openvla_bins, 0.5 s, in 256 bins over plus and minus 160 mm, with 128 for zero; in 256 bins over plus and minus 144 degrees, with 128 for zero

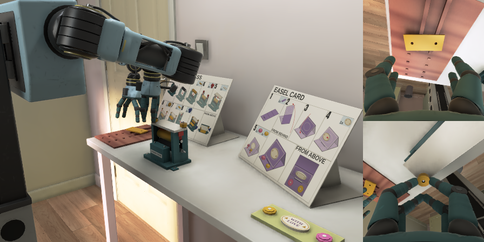R -115 -14 1282, -10 96 28, -7 27 -96, 17, tips 18 -16 130, 19 17 130, -19 4 127, -19 -5 127. L -216 -16 1528, -9 99 13, 77 15 -62, 109, tips 19 62 131, 19 -63 131, -19 -63 131, -19 63 131. Base. Camera 479, -3 -96 -27

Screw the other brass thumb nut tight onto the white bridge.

128 128 128 128 128 128 65 127 99 141 129 168 153 128 159 148 128 97 148 128 128 128 128 128 128 248 128 128 128 128 128 128 128 128 128 128 128 128 128 128 128
